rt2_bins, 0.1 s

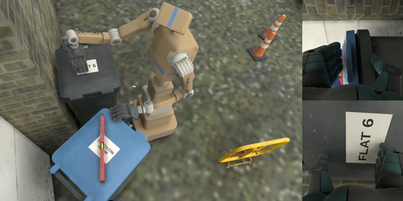R 662 -241 1107, 0 0 -100, 0 100 0, 156, tips 0 -96 181, 43 93 184, 14 93 184, -14 93 184, -43 93 184. L 501 281 1032, 100 -1 -9, -9 1 -100, 88, tips 0 66 179, 43 -47 183, 14 -47 183, -14 -47 183, -43 -47 183. Camera 608 943 2499, -25 -43 -87, -94 32 11

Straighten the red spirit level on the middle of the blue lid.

0 128 128 128 128 128 128 0 128 128 128 128 128 128 128 128 128 128 128 128 128 128 128 127 128 127 128 127 127 134 128 140 130 128 128 128 128 128 128 128 128 128 128 128 128
